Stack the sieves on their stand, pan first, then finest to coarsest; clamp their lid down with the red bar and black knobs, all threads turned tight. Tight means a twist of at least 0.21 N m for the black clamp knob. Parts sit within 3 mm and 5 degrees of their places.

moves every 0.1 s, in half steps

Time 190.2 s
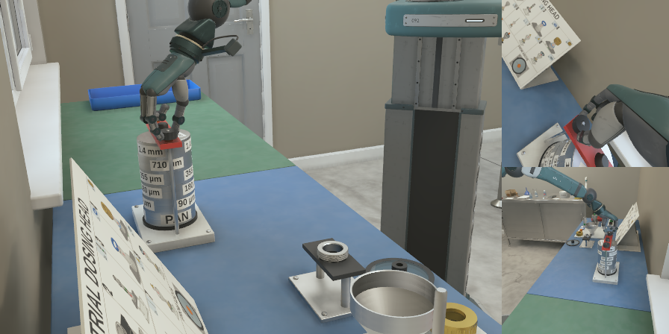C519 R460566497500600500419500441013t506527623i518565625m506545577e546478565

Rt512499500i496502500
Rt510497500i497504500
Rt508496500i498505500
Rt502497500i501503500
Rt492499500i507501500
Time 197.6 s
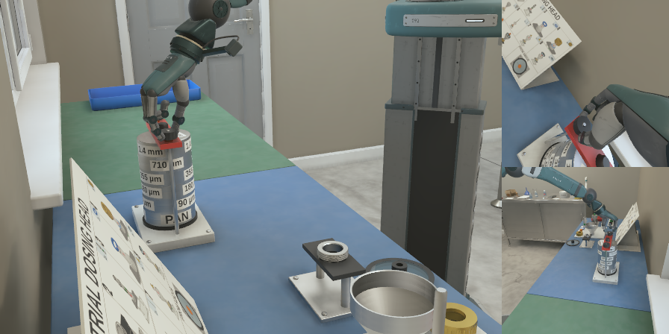C519 R460566497500600500420500441013t503526623i517563625m507545569e546478565

Rt516496501i497506500
Rt513496501i497507500
Rt501497500i502504500
Rt490499500i509501500
Rt483504500i515495500
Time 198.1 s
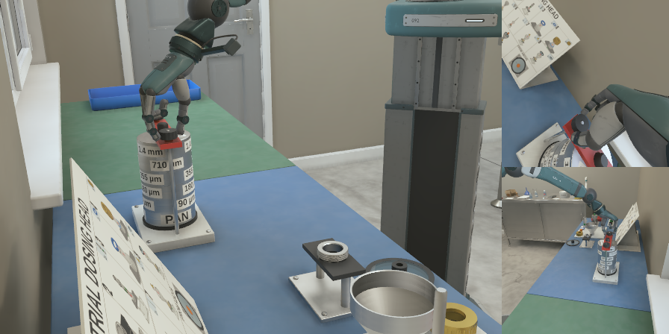C519 R460566498500600500419500441022t511521624i521570625m507545569e546478565

Rt483508500i516492500
Rt490510500i509491500
Rt502512499i500489498
Rt510516499i492485496
Rt513515498i491484495
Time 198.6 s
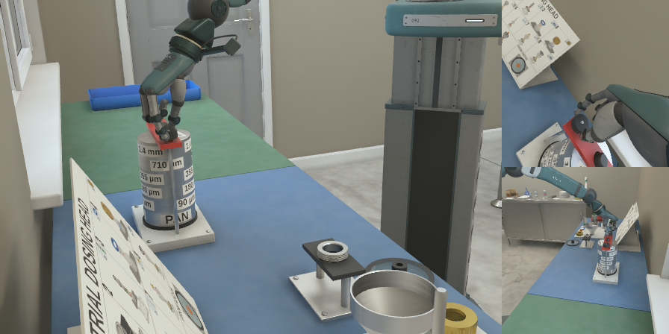C519 R460566498500600500419500441005t499532624i531559625m507545569e546478565

Rt514510499i492488496
Rt514509499
Rt515510498i491488495
Rt516511497
Rt518512497i492488494
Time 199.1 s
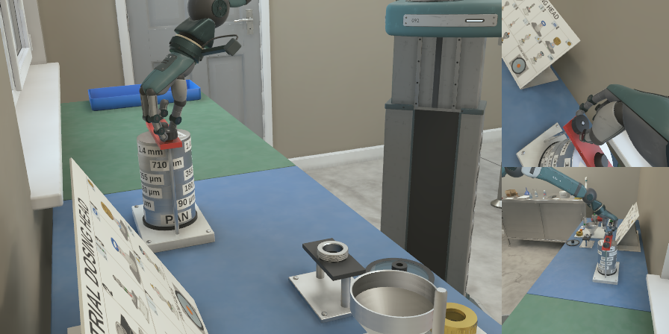C519 R460566498500600500419500441008t501530623i526561625m507545569e546478565

Rt519513496i493487494
Ri493487494
Rt519515496
Ri496485495
Rt514511498i497490497
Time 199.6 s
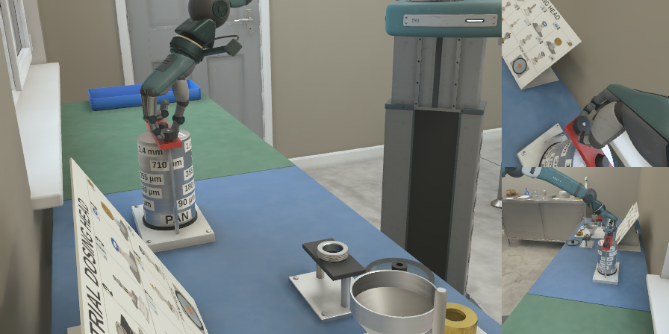C519 R460566497500600500420500441013t503527623i517564625m507545569e546478565

Rt514501500i497500499
Rt515494501i498507500
Rt513495501
Rt504497500
hold
